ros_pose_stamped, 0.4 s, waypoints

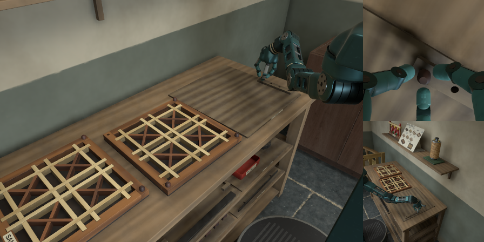R 544 -429 45, 12 0 -99, -99 0 -12, 27, tips 0 -21 152, 19 11 152, -19 11 153. Base. Camera -98 803 745, 57 -56 -60, -70 -71 0
pose: {position: {x: 0.5440, y: -0.4286, z: 0.0454}, orientation: {x: -0.706, y: 0.706, z: -0.043, w: 0.041}}
gripper: {position: 0.0270}
thumb: {thumb_x: 0.0000, thumb_y: -0.0213, thumb_z: 0.1525}
index: {index_x: 0.0191, index_y: 0.0110, index_z: 0.1525}
middle: {middle_x: -0.0191, middle_y: 0.0110, middle_z: 0.1527}
base: {forward: 0.0000, left: 0.0000, turn_left: 0.000}

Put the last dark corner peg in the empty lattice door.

pose: {position: {x: 0.5442, y: -0.4289, z: 0.0413}, orientation: {x: -0.706, y: 0.706, z: -0.043, w: 0.041}}
gripper: {position: 0.0209}
thumb: {thumb_x: 0.0000, thumb_y: -0.0163, thumb_z: 0.1525}
index: {index_x: 0.0151, index_y: 0.0080, index_z: 0.1525}
middle: {middle_x: -0.0141, middle_y: 0.0080, middle_z: 0.1527}
